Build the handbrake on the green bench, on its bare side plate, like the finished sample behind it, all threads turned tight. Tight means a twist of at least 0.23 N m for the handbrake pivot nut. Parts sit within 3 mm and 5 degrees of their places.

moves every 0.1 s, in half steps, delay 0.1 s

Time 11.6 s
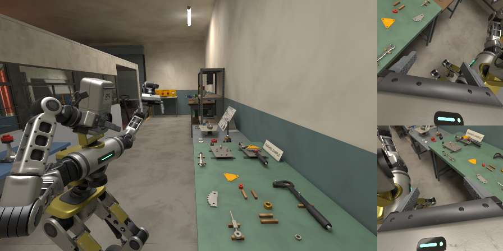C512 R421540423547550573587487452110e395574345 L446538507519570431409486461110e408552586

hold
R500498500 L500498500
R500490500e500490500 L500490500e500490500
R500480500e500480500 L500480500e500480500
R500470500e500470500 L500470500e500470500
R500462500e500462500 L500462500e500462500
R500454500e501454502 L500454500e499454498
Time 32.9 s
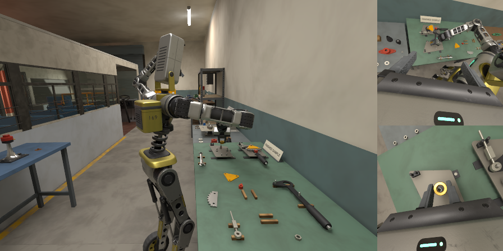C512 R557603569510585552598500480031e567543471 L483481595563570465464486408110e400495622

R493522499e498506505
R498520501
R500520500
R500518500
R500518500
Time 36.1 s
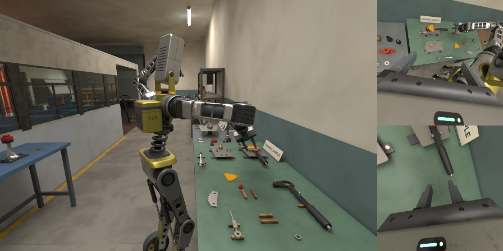C512 R590592498546588514588456481039e551528423 L483481595563570465464486408110e400495622

R551502390484494513500
R545504391487490531500
R543506392490488541500
R542508393492490545500
R542514393493492539500
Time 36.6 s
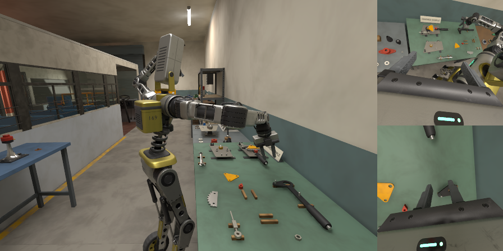C512 R602593467524597506597477492039e540527412 L483481595563570465464486408110e400495622

R542520397494492532500
R541522405493494522500
R537524418493496513500
R526528442494498505500
R514528466
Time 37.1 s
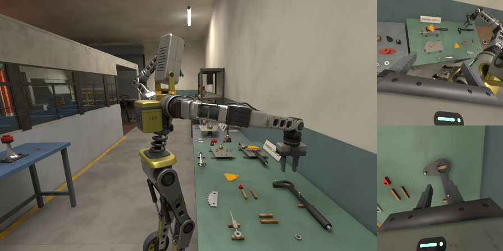C512 R612599442500600502600500498039e545528417 L483481595563570465464486408110e400495622

R506518486497500499500e506496503
R503506496
hold
hold
hold
R502512481
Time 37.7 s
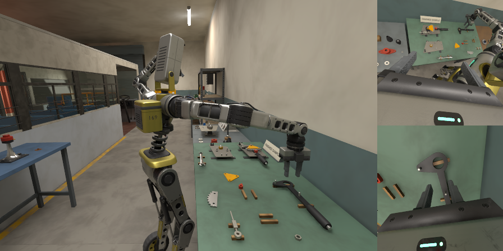C512 R613602439500600500600500498039e547528418 L483481595563570465464486408110e400495622

R505524461500498500500
R505528453
R505528453
R505530457499498498500
R504532464
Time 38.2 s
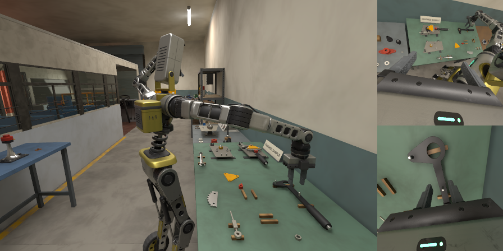C512 R614608429500600500600500499039e547530418 L483481595563570465464486408110e400495622

R502532474
R501532484
R501530493
R501526497
R500514500
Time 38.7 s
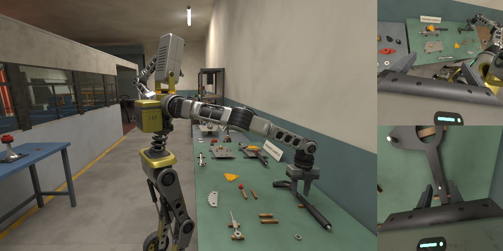C512 R614616423500600500600500500039e548532420 L483481595563570465464486408110e400495622

R500504500
R500500500
hold
R500500500500500500461
hold
hold
